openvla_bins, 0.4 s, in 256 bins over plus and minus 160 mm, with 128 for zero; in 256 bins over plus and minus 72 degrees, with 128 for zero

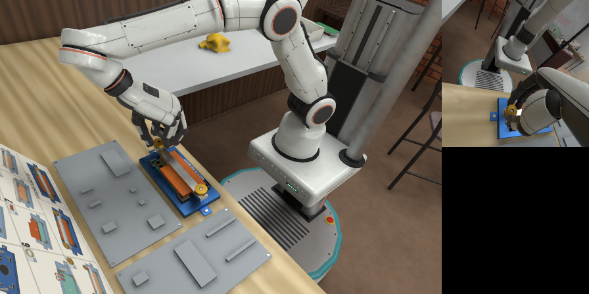R -162 -19 805, -10 73 68, 97 -7 22, 23, tips 21 42 177, 34 86 179, 9 86 178, -14 61 79, -31 60 72. Base. Camera 616, 12 -73 -67

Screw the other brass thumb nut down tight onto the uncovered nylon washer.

129 128 128 135 77 82 58 128 124 128 128 131 128 128 131 128 128 128 128 128 128 128 128 128 128
